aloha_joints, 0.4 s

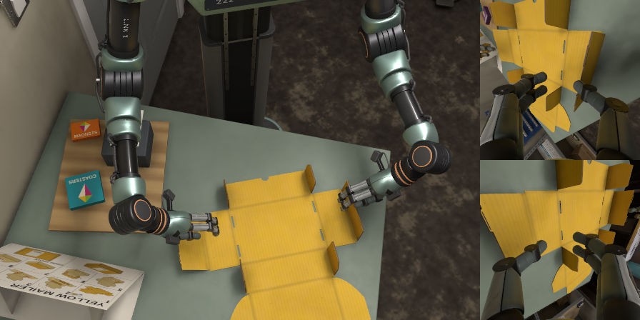R joints 6 15 81 53 -88 -92, 452 -197 98, 2 62 -79, 2 79 62, 40, tips 0 -29 145, 12 28 147, -12 28 147. L joints 6 12 83 50 -89 -90, 455 177 106, 2 -61 -79, -2 79 -61, 40, tips 0 30 145, 12 -28 147, -12 -28 147. Torso joints 881. Base. Camera 843 -203 1278, -43 10 -90, 20 98 1
[0.108, 0.217, 1.455, 0.873, -1.557, -1.575, 0.32, 0.000, 0.030, 0.145, 0.012, -0.028, 0.147, -0.012, -0.028, 0.147, 0.107, 0.260, 1.415, 0.923, -1.539, -1.604, 0.31, 0.000, -0.029, 0.145, 0.012, 0.028, 0.147, -0.012, 0.028, 0.147, 0.881, 0.000, 0.000, 0.000]

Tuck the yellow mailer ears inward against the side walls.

[0.095, 0.248, 1.520, 0.929, -1.600, -1.243, 0.43, 0.000, 0.041, 0.145, 0.012, -0.023, 0.145, -0.012, -0.023, 0.145, -0.099, 0.165, 1.789, 0.723, -1.635, -1.466, 0.24, 0.000, -0.023, 0.145, 0.012, 0.023, 0.146, -0.012, 0.023, 0.146, 0.881, 0.000, 0.000, 0.000]
